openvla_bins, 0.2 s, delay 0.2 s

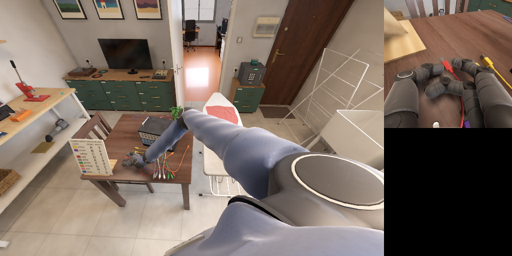R -535 253 1137, -66 2 75, 60 -59 55, 0, tips 0 -20 169, 15 17 178, -15 -25 119. Base. Camera 1732, 0 -72 -69

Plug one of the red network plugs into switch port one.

128 128 128 128 129 128 0 128 128 126 128 128 128 128 128 128 128 128 128
